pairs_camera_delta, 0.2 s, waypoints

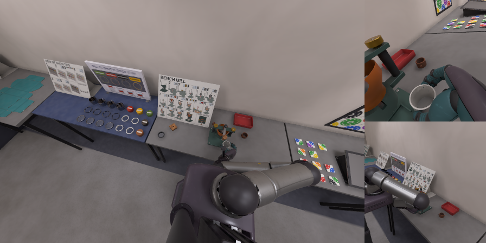R 317 169 877, -3 -36 93, 100 -2 2, 47, tips 15 16 124, 23 77 125, 6 78 126, -10 42 56, -22 41 51. Base. Camera 1716, 0 -52 -85

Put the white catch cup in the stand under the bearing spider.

position x=-22 y=+5 z=+5 rotation rx=+0.0 ry=+0.4 rz=+0.7 grip=-14 thumb thumb_x=+1 thumb_y=+16 thumb_z=-3 index index_x=-1 index_y=-9 index_z=-1 middle middle_x=+1 middle_y=-9 middle_z=-2 ring ring_x=+0 ring_y=+0 ring_z=+0 little little_x=+0 little_y=+0 little_z=+0 | base forward=+0 left=+0 turn_left=+0.0
